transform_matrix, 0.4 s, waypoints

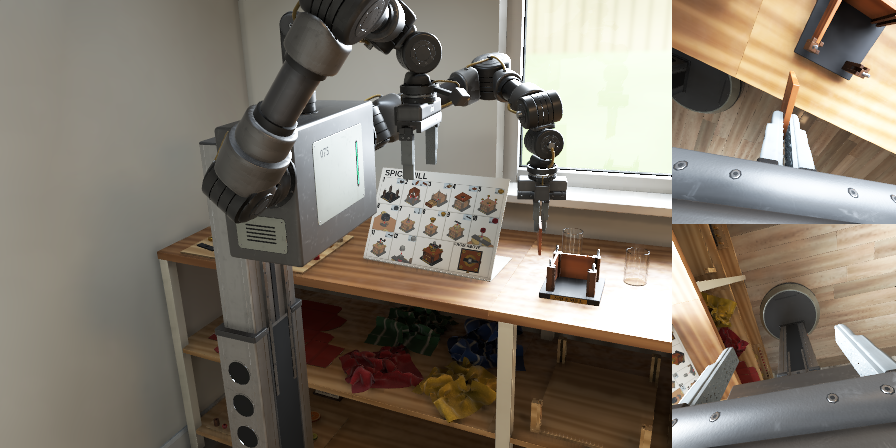R 316 -18 468, 0 0 -100, 0 -100 0, 110. L 470 385 227, 0 0 -100, 98 22 0, 5. Base. Camera 725 -1100 755, -46 83 -33, 88 47 -6
right matrix: 1.000 0.000 0.000 0.316 0.000 -1.000 0.000 -0.018 0.000 0.000 -1.000 0.468; gripper: 0.110
left matrix: -0.216 0.976 0.004 0.470 0.976 0.216 0.001 0.385 0.000 0.004 -1.000 0.227; gripper: 0.005
base: 0.000 0.000 0.000

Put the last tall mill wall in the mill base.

right matrix: 1.000 -0.001 -0.001 0.317 -0.001 -1.000 0.000 -0.018 -0.001 0.000 -1.000 0.468
left matrix: -0.022 1.000 0.004 0.581 1.000 0.022 0.004 0.503 0.004 0.004 -1.000 0.190; gripper: 0.000
